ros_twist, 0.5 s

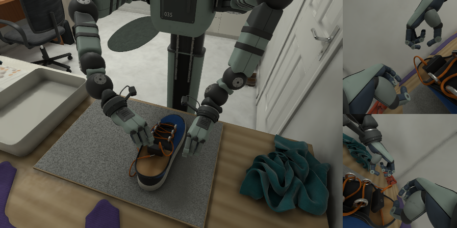R 653 75 142, 20 42 -89, 42 78 46, 7, tips 14 25 90, 15 53 91, 6 36 62, -8 34 55. L 632 181 116, 54 -17 -83, -84 0 -54, 7, tips 15 -25 91, 15 -54 92, 5 -36 62, -8 -34 55. Base. Camera 939 224 582, -68 -19 -71, -30 95 3

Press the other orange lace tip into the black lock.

right_twist: {linear: {x: 0.016, y: -0.010, z: -0.045}, angular: {x: 0.14, y: 0.86, z: -0.45}}
right_gripper: {position: 0.007}
right_thumb: {thumb_x: 0.000, thumb_y: 0.000, thumb_z: 0.000}
right_index: {index_x: 0.000, index_y: 0.000, index_z: 0.000}
right_middle: {middle_x: 0.000, middle_y: 0.000, middle_z: 0.000}
right_ring: {ring_x: 0.000, ring_y: 0.000, ring_z: 0.000}
left_twist: {linear: {x: 0.000, y: 0.000, z: 0.000}, angular: {x: 0.00, y: 0.00, z: 0.00}}
left_gripper: {position: 0.007}
left_thumb: {thumb_x: 0.000, thumb_y: 0.000, thumb_z: 0.000}
left_index: {index_x: 0.000, index_y: 0.000, index_z: 0.000}
left_middle: {middle_x: 0.000, middle_y: 0.000, middle_z: 0.000}
left_ring: {ring_x: 0.000, ring_y: 0.000, ring_z: 0.000}
cmd_vel: {linear: {x: 0.000, y: 0.000}, angular: {z: 0.000}}
